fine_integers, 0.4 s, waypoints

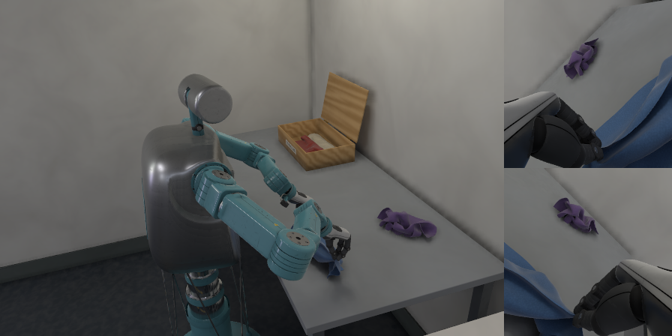R 421 -265 94, -2 0 -100, 100 1 -2, 0, tips 16 41 125, 22 51 126, 6 48 125. L 413 -21 74, -2 0 -100, -100 -1 2, 0, tips 16 -40 125, 20 -51 125, 6 -48 125. Base. Camera -70 -1240 963, 21 87 -44, 96 -27 -8
42135,-26484,9400,-22016,-22188,152,0,1625,4109,12498,2173,5105,12589,627,4815,12471,41322,-2125,7404,22193,-22074,-242,0,1566,-3992,12490,2045,-5076,12547,647,-4771,12509,0,0,0

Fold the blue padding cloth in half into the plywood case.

42669,-26090,12076,-22020,-22176,164,36,1893,7164,11046,1886,3027,11597,523,3992,12014,42587,-1364,11313,22211,-22087,-384,44,1929,-7005,11044,1934,-3239,11656,505,-3885,11991,0,2,0
